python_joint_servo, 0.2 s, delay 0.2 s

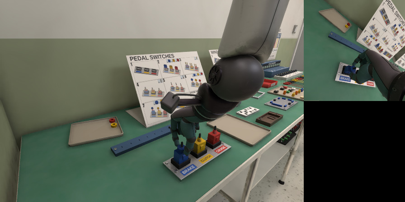R joints 35 43 13 136 22 -37 -15, 390 -148 64, 0 0 -100, 81 -59 0, 15, tips 12 26 124, 17 67 125, 7 45 63, -10 43 56, -22 42 50. Torso joints 765. Base. Camera 265 191 330, 50 -78 -36, -84 -54 0
arm.servo_j([0.610, 0.742, 0.226, 2.374, 0.391, -0.652, -0.264])
arm.gripper.move(0.015)
arm.move_thumb(0.012, 0.026, 0.124)
arm.move_index(0.017, 0.067, 0.125)
arm.move_middle(0.007, 0.045, 0.063)
arm.move_ring(-0.010, 0.043, 0.056)
arm.move_little(-0.022, 0.042, 0.050)
torso.move(0.765)
base.move(0.000, 0.000, 0.000)

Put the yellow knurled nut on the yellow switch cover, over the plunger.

arm.servo_j([0.599, 0.657, 0.220, 2.389, 0.424, -0.585, -0.282])
arm.gripper.move(0.017)
arm.move_thumb(0.013, 0.025, 0.124)
arm.move_index(0.016, 0.068, 0.125)
arm.move_middle(0.006, 0.044, 0.072)
arm.move_ring(-0.010, 0.040, 0.064)
arm.move_little(-0.021, 0.039, 0.057)
